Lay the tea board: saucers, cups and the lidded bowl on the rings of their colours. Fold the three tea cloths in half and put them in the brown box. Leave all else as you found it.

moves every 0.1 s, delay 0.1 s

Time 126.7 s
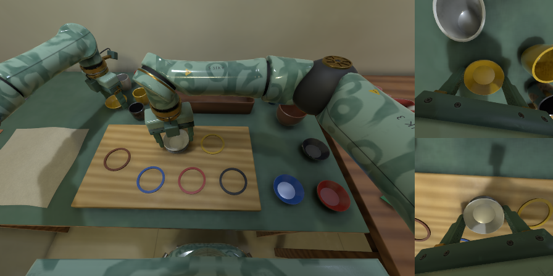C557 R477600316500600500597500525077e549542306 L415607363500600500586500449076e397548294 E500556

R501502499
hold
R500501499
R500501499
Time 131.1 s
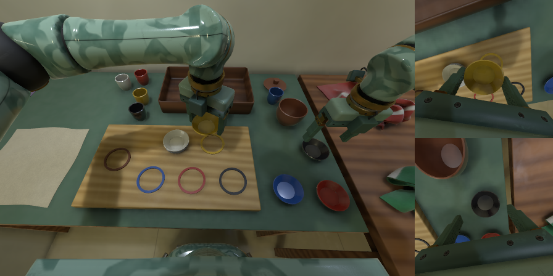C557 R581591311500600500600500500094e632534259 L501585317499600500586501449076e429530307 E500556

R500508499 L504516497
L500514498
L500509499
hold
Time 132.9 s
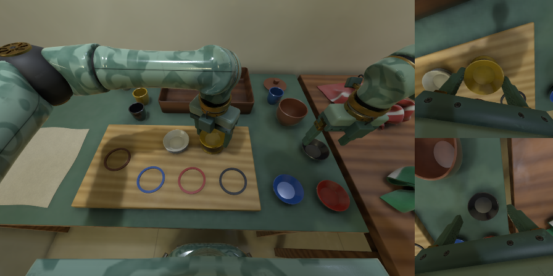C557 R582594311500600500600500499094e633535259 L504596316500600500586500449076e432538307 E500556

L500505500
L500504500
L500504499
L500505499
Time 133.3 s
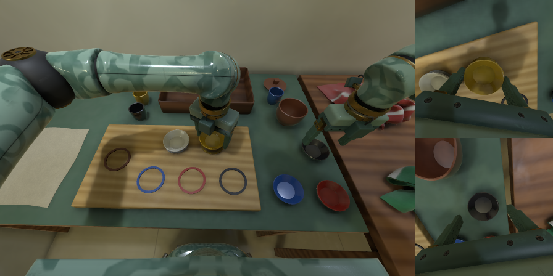C557 R582594311500600500600500499094e633535259 L504599316500600500586500449076e432540307 E500556

L500505499
L500504500
hold
L500501499
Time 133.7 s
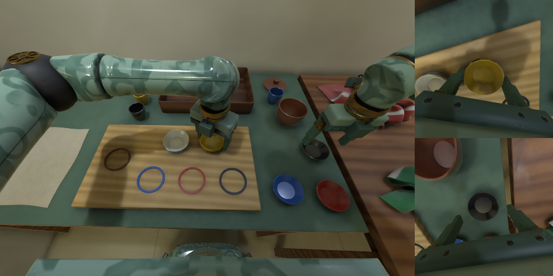C557 R582594311500600500600500499094e633535259 L504601316500600500586500449076e432541307 E500556

L499501499
hold
L500501500
hold
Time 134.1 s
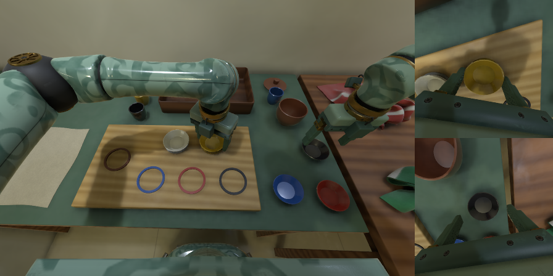C557 R582594311500600500600500499094e633535259 L504602316500600500586500449076e432542307 E500556

L500501499
L500499499
hold
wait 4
L500500500500500500518
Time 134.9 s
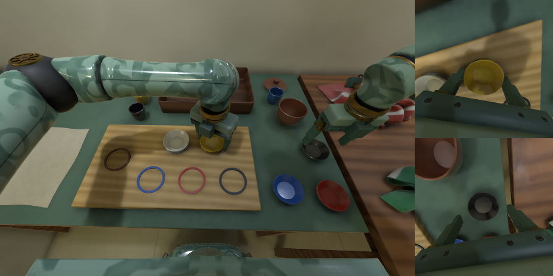C557 R582594311500600500600500499094e633535259 L504602316500600500586500449076e432542307 E500556

hold
hold
hold
L499494499
L499485499
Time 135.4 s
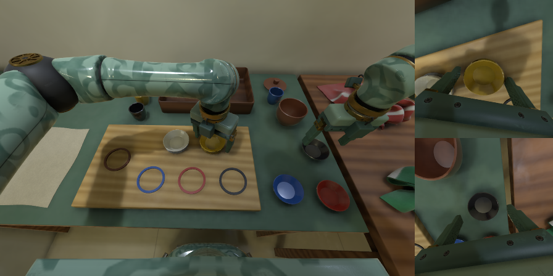C557 R582594311500600500600500499094e633535259 L504602316500600500586500449094e432542307 E500556

L500475500
L500467500
L495465504501500500500
L486470510502500499500
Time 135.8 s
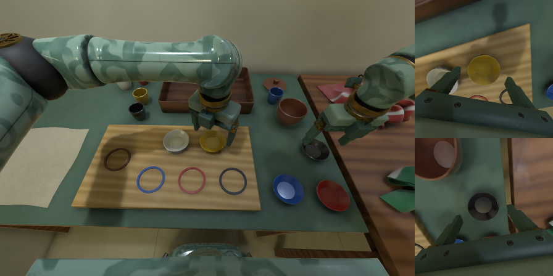C557 R582594311500600500600500499094e633535259 L504591316500600500586500449094e432535308 E500556

L475481518502500498497
L466491526503499498500
L461498531504499498500e465509492
L459500532505499498500e466512491
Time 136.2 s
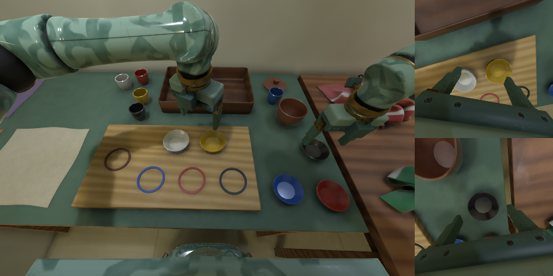C557 R582594311500600500600500499094e633535259 L495584323502600503587500450091e423530306 E500556

L459500532505499498496e467511489
L459499532505499498500e470510489
L459499532505498498500
L459500531505498498500
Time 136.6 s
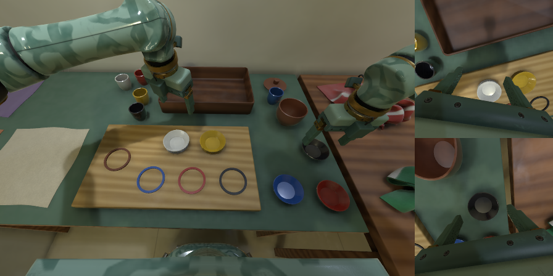C557 R582594311500600500600500499094e633535259 L478584337506599510587500451087e409535302 E500556

L459499532505499498496
L459499531505499498500
L459499532505499498500
L459499532505499498500
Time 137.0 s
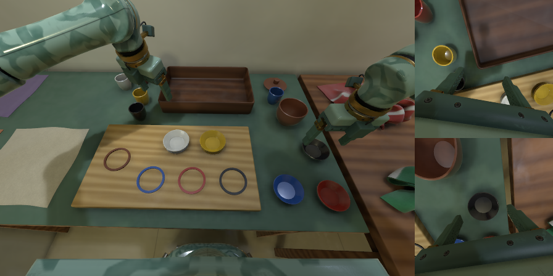C557 R582594311500600500600500499094e633535258 L459584351509598517588500453083e399538297 E500556

L459499532505498498496
L459499531505498498500
L459499531505499498500
L459499532505499498500
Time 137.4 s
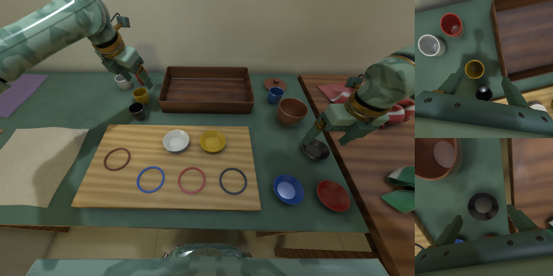C557 R582594311500600500600500499094e633535258 L442584365512596524589500454079e395541294 E500556

R500504499 L461499531505499498496
R500513499 L463499529505499498500
R499520500 L467499526504498498500
R499522500 L471499523504498498500
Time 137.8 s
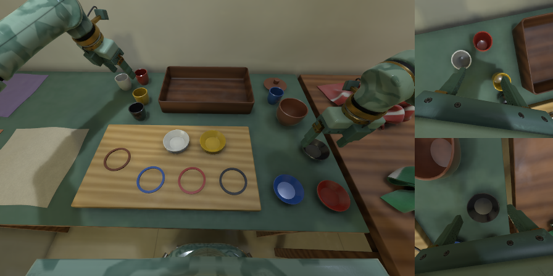C557 R582596311500600500600500499094e633536259 L428584376515595529589500455075e395542293 E500556

R499520500 L476499520504499499500
R500516499 L481501515
R500510499 L488504510502500500497
L495508505
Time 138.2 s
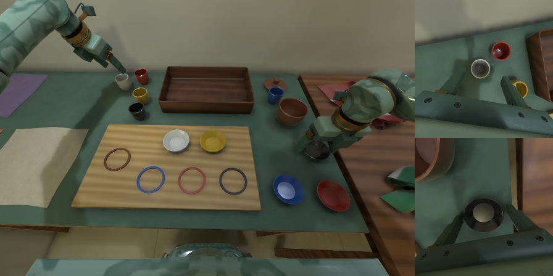C557 R582605311500600500600500499094e632539260 L416584385516593533590500456075e398542296 E500556

L499508501
hold
hold
hold
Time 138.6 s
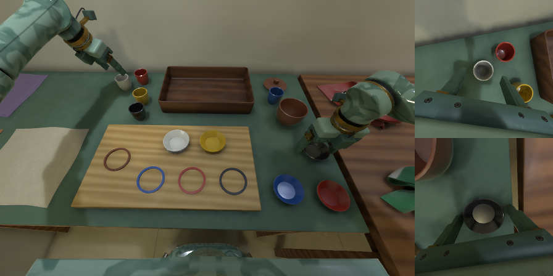C557 R582606311500600500600500499094e632539260 L415587386516593534590500456072e399543296 E500556

R500500499500500500496
hold
R500500499500500500496
R500499500500500500496
R500499500500500500496
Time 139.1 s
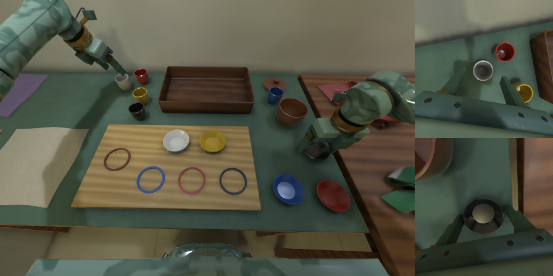C557 R582606311500600500600500499088e632539259 L415587386516593534590500456072e399543296 E500556

R500499500500500500496
R500500499500500500496
R500500499500500500496
R500499499500500500496
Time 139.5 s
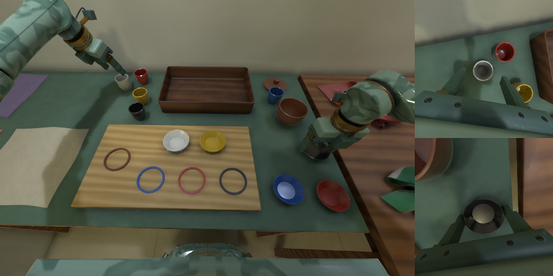C557 R582606311500600500600500499080e632539260 L415587386516593534590500456072e399543296 E500556

R500499500500500500496
hold
R500500500500500500496
hold
R500499499
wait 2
R500490500
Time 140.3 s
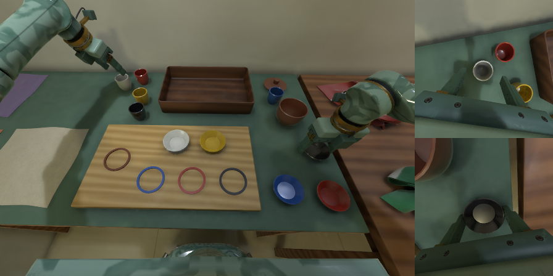C557 R582606311500600500600500499077e632539260 L415587386516593534590500456072e399543296 E500556

R499481500
R498472499
R494469498
R484473497
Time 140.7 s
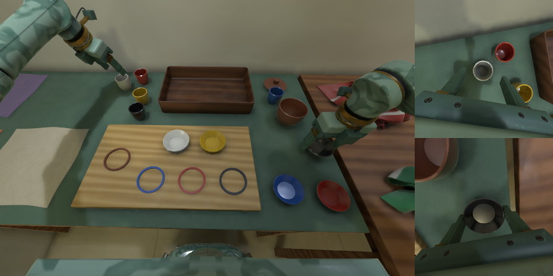C557 R582599311500600500600500499077e632537259 L415587386516593534590500456072e399543296 E500556

R472481494
R462490491 L500500500
R456496490
R453499489
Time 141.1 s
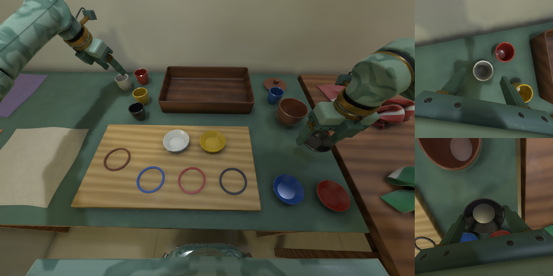C557 R572591309500600500600500499077e630535265 L415587386516593534590500456072e399543296 E500556

R452500489
R452500489
R453499488
R455499484
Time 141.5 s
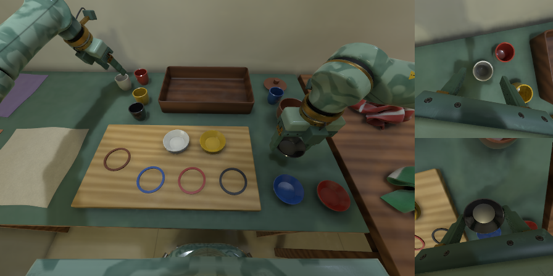C557 R552591305501600500600499499077e620536279 L416587386516593534590500456072e399543296 E500556

R457499481
R460500478
R463499476
R467499477
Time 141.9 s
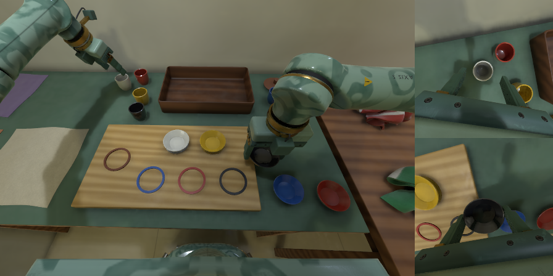C557 R535591297501600501600499499077e606538292 L416587386516593534590500456072e399543296 E500556

R471499479
R476500482
R480499485
R485499488
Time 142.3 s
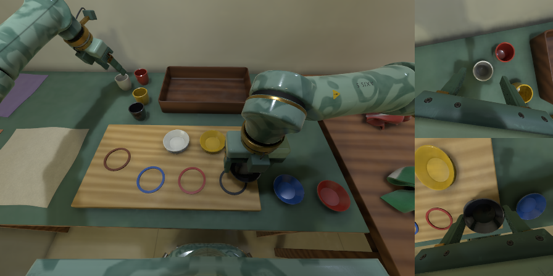C557 R522591289501600501600499499077e594540299 L416587386516593534590500456072e399543296 E500556

R489499491
R494500495
hold
hold
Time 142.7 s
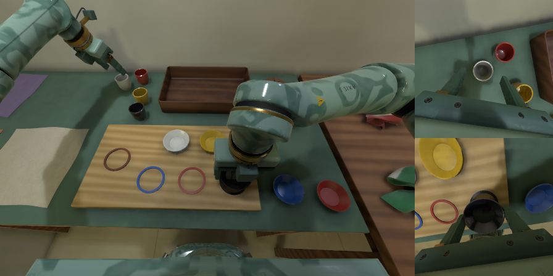C557 R518591285500600501600500499077e588541302 L416587386516593534590500456072e399543296 E500556

hold
R500500500
R500502500
R500504500
R501505500
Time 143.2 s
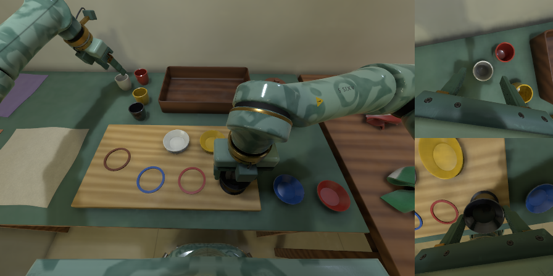C557 R517592286500600501600500499077e588541302 L416587386516593534590500456072e399543296 E500556

R501505500
R501505499
R501505499
R501505500
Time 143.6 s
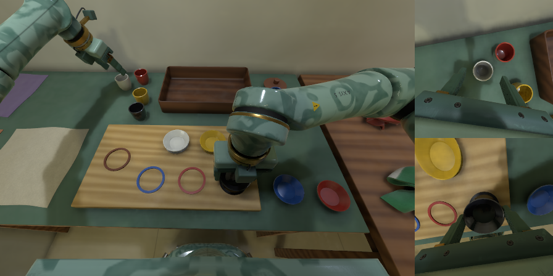C557 R518594286500600501600500499077e588543302 L416587386516593534590500456072e399543296 E500556

R500504500
R500504500
R500505500
R501505500
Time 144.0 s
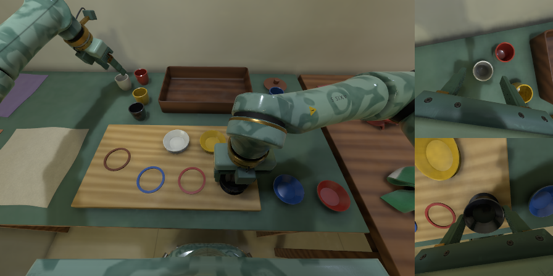C557 R518596286500600501600500499077e588544301 L416587386516593534590500456072e399543296 E500556

R501505500
R500504499
R500504499
R500505499
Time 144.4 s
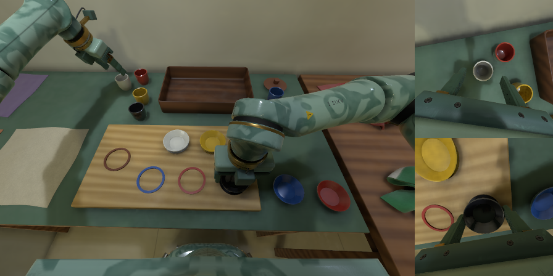C557 R518598286500600501600500499077e589545301 L416587386516593534590500456072e399543296 E500556

R500504500
R500502500
R500501499
R500501499
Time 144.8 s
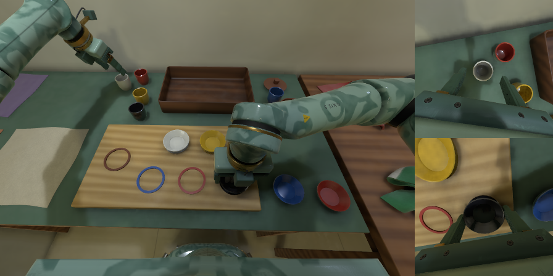C557 R518600286500600500600500499077e589546301 L416587386516593534590500456072e399543296 E500556

R500502499
hold
R500501500
R500501500
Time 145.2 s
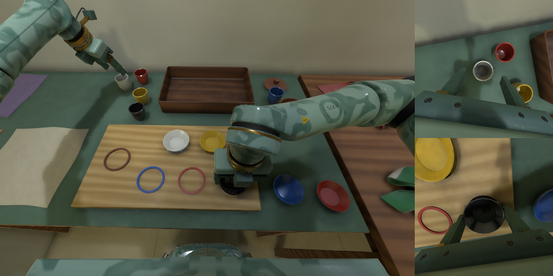C557 R518601286500600501600500499077e589546301 L416587386516593534590500456072e399543296 E500556

hold
R501501499
R500499499
hold
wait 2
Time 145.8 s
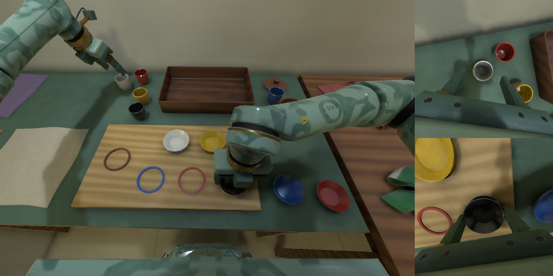C557 R518601286500600501600500499077e589547301 L416587386516593534590500456072e399543296 E500556

hold
hold
R501500499500500500516
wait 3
R500496500
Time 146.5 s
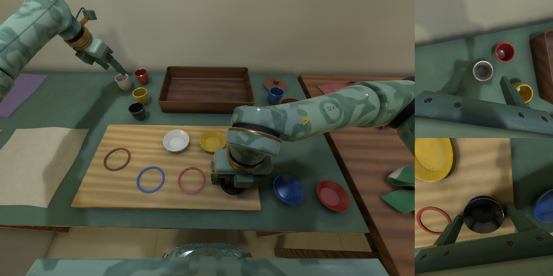C557 R518601286500600501600500499093e589547301 L416587386516593534590500456072e399543296 E500556

R500487500
R502479499499500500500
R508476498497500500500
R519479497494500500500
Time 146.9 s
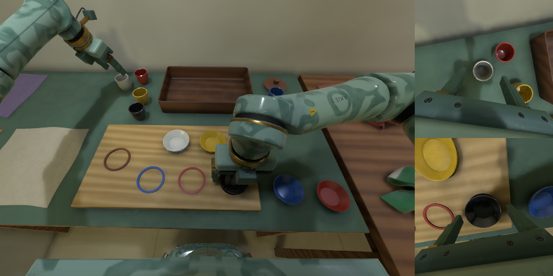C557 R519595286500600500600500499093e589544301 L416587386516593534590500456072e399543296 E500556

R535488496490500500500
R546496494487500500500
R549499493486500500500
R545499493487500500500
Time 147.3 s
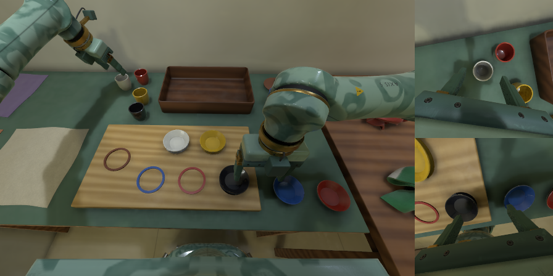C557 R531591284500599487600500499093e603541294 L416587386516593534590500456072e399543296 E500556

R540499494489500499500
R535500495490500499500
R529501496491500499500
R521504497494500499500
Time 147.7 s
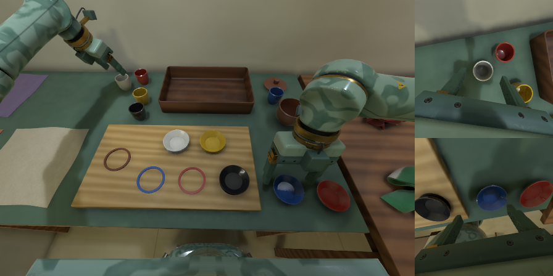C557 R549591282499595470600500499093e618539281 L416587386516593534590500456072e399543296 E500556

R511507498497500499500
R504508499
R501505499
R500502499
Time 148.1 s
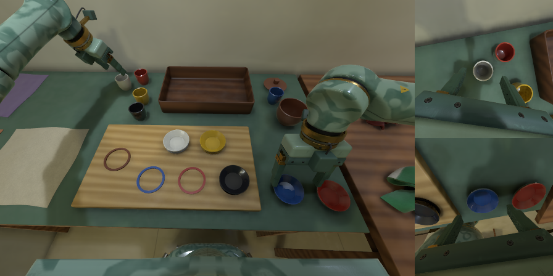C557 R553594281500594465600500499093e622539277 L416587386516593534590500456072e399543296 E500556

hold
hold
R500508499
R500517498
R500522497
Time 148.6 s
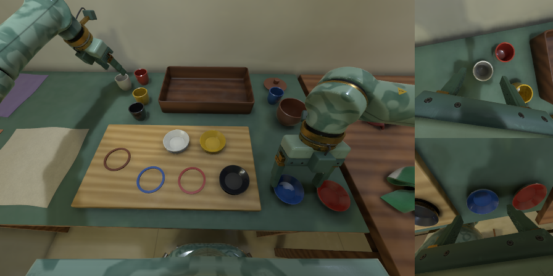C557 R553595281500594465600500499093e622540277 L416587386516593534590500456072e399543296 E500556

R501521497
R501518497
R500513498
R500507499
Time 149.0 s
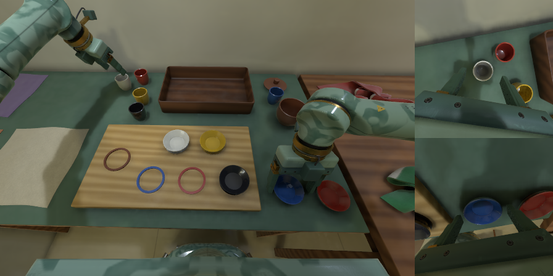C557 R553603280500594465600500499093e622544276 L416587386516593534590500456072e399543296 E500556

hold
hold
R500499499501500501496
hold
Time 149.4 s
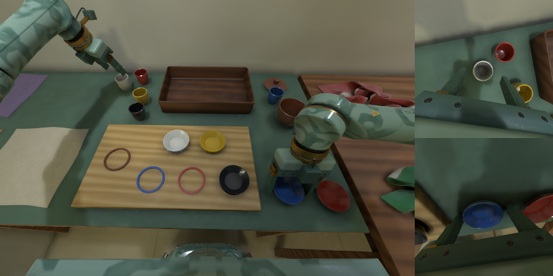C557 R553606280500594465600500499093e622545276 L416587386516593534590500456072e399543296 E500556

R500499499500500500496
hold
R500500500500500500496
R500500500
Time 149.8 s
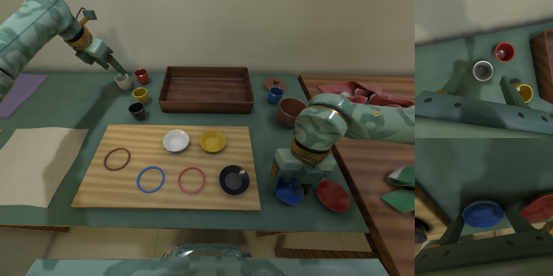C557 R553605280500594466600500499085e622545276 L416587386516593534590500456072e399543296 E500556

R500500500500500500496
hold
R500499499500500500496
hold
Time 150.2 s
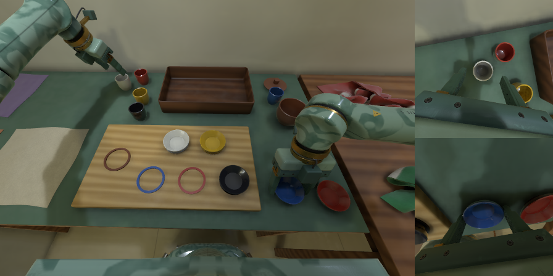C557 R553605280500594466600500499077e622545276 L416587386516593534590500456072e399543296 E500556

R500499500500500500496
R500500500
hold
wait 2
R500491499
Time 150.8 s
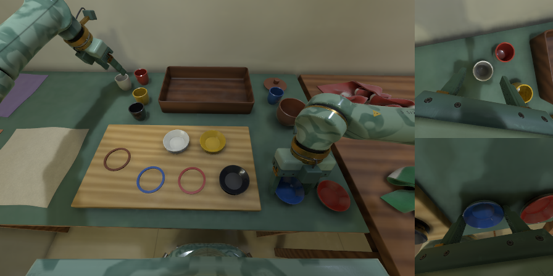C557 R553606280500594466600500499076e622545276 L416587386516593534590500456072e399543296 E500556

R499481500
R498472500
R496468500500499500500
R487471500
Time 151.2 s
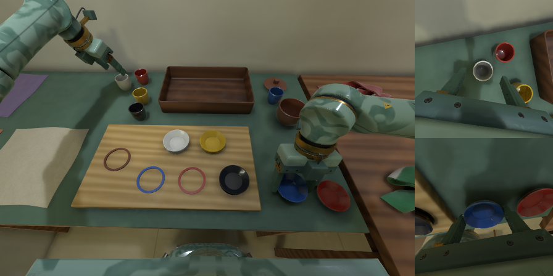C557 R553599280499594466600500499076e622542276 L416587386516593534590500456072e399543296 E500556

R476479501500498500500
R464489502499497500500
R457495503499496500500e461509535
R454499502500496501500
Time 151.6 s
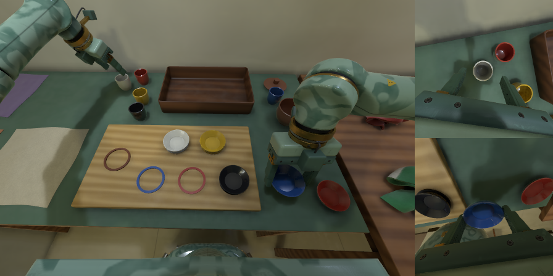C557 R544590281501594466600500502076e615539285 L416587386516593534590500456072e399543296 E500556

R453500502501496501500
R454500503501496501500
R453500503500496501500
R453500503500496501500
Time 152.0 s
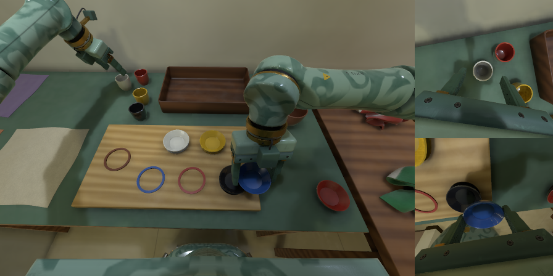C557 R525590282503594466600499508076e596543298 L416587386516593534590500456072e399543296 E500556

R453500503500496501500
R454500503501496501500
R454500503501496501500
R454500504501496501500e452501506
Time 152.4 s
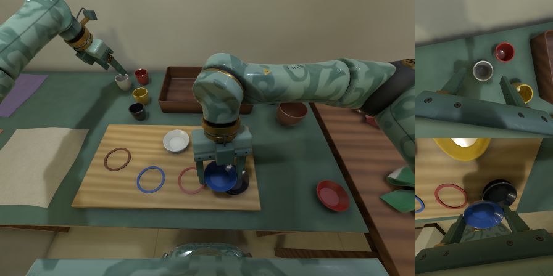C557 R506590283505594466599500514076e575543305 L416587386516593534590500456072e399543296 E500556

R454500504500496501500
R455501503500497501500
R458500503501497501500
R463500503501497501500
